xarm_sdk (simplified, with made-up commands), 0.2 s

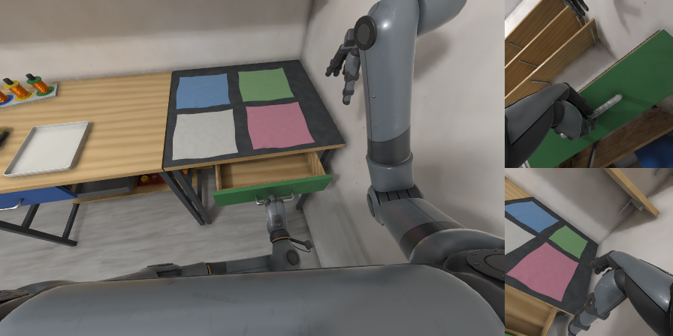R 557 -252 1092, 0 0 -100, 100 0 0, 96, tips 17 -13 122, 29 106 123, 6 107 125, -18 107 121. L 403 -99 709, 74 8 -67, -66 -10 -74, 0, tips 17 -41 122, 24 -52 124, 6 -49 123, -13 -42 56. Base. Head -3 57. Camera 121 -4 1390, 54 -3 -84, -5 -100 0
right.set_servo_cartesian([557.2, -252.3, 1091.7, -179.9, 0.0, 90.0])
right.set_gripper_position(850)
right.move_thumb(16.8, -12.7, 121.9)
right.move_index(29.1, 106.0, 123.5)
right.move_middle(5.6, 107.0, 124.6)
right.move_ring(-18.0, 106.8, 121.1)
left.set_servo_cartesian([403.2, -99.1, 709.4, -131.9, -1.3, -83.0])
left.set_gripper_position(0)
left.move_thumb(16.6, -41.1, 122.4)
left.move_index(24.0, -52.1, 123.6)
left.move_middle(5.6, -48.7, 123.1)
left.move_ring(-13.5, -42.1, 56.4)
base.move(0.0, 0.0, 0.0)
head.move(-2.9, 57.3)

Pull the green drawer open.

right.set_servo_cartesian([556.3, -252.0, 1092.4, -180.0, 0.0, 90.0])
left.set_servo_cartesian([395.5, -98.7, 711.8, -131.7, -1.3, -82.7])
left.move_thumb(20.6, -67.9, 109.5)
left.move_index(23.0, -40.1, 118.3)
left.move_middle(5.6, -37.7, 116.1)
left.move_ring(-13.3, -41.7, 57.1)
